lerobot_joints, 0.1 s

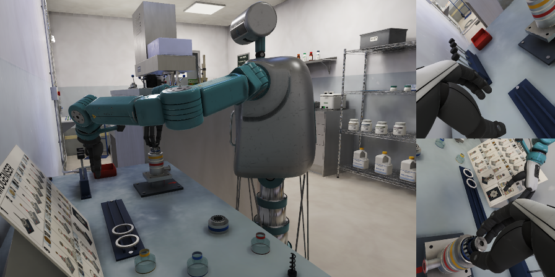R joints 88 -1 -86 73 93 -56 -17, 445 155 188, 0 0 -100, 4 100 0, 24, tips 15 28 124, 25 67 125, 7 67 125. L joints 57 71 -52 81 104 -62 -45, 498 432 152, 0 0 -100, -71 71 0, 52, tips 15 -13 125, 24 -80 126, 7 -80 126. Torso joints 364. Base. Camera -109 1109 393, 32 -93 -18, -95 -32 -3
{"right_j1.pos": 88.1, "right_j2.pos": -0.7, "right_j3.pos": -86.3, "right_j4.pos": 73.2, "right_j5.pos": 92.5, "right_j6.pos": -56.0, "right_j7.pos": -17.1, "right_grip.pos": 25, "right_thumb_x.pos": 15.1, "right_thumb_y.pos": 27.6, "right_thumb_z.pos": 124.1, "right_index_x.pos": 24.5, "right_index_y.pos": 66.8, "right_index_z.pos": 125.3, "right_middle_x.pos": 7.1, "right_middle_y.pos": 66.6, "right_middle_z.pos": 124.8, "left_j1.pos": 57.2, "left_j2.pos": 71.0, "left_j3.pos": -52.2, "left_j4.pos": 81.1, "left_j5.pos": 103.6, "left_j6.pos": -62.0, "left_j7.pos": -45.1, "left_grip.pos": 54, "left_thumb_x.pos": 14.7, "left_thumb_y.pos": -13.4, "left_thumb_z.pos": 124.6, "left_index_x.pos": 23.9, "left_index_y.pos": -80.4, "left_index_z.pos": 125.8, "left_middle_x.pos": 6.7, "left_middle_y.pos": -80.0, "left_middle_z.pos": 125.6, "t1.pos": 363.9, "forward.pos": 0.0, "left.pos": 0.0, "turn_left.pos": 0.0}

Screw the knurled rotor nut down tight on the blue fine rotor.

{"right_j1.pos": 86.5, "right_j2.pos": -7.5, "right_j3.pos": -81.9, "right_j4.pos": 56.9, "right_j5.pos": 105.5, "right_j6.pos": -67.9, "right_j7.pos": -50.2, "right_grip.pos": 18, "right_thumb_x.pos": 15.1, "right_thumb_y.pos": 31.1, "right_thumb_z.pos": 124.1, "right_index_x.pos": 23.6, "right_index_y.pos": 61.9, "right_index_z.pos": 125.2, "right_middle_x.pos": 6.0, "right_middle_y.pos": 62.6, "right_middle_z.pos": 124.8, "left_j1.pos": 57.1, "left_j2.pos": 71.0, "left_j3.pos": -52.2, "left_j4.pos": 81.0, "left_j5.pos": 103.7, "left_j6.pos": -62.0, "left_j7.pos": -45.2, "left_grip.pos": 54, "left_thumb_x.pos": 14.8, "left_thumb_y.pos": -13.1, "left_thumb_z.pos": 124.6, "left_index_x.pos": 23.9, "left_index_y.pos": -80.6, "left_index_z.pos": 125.8, "left_middle_x.pos": 6.7, "left_middle_y.pos": -80.1, "left_middle_z.pos": 125.5, "t1.pos": 364.2, "forward.pos": 0.0, "left.pos": 0.0, "turn_left.pos": 0.0}
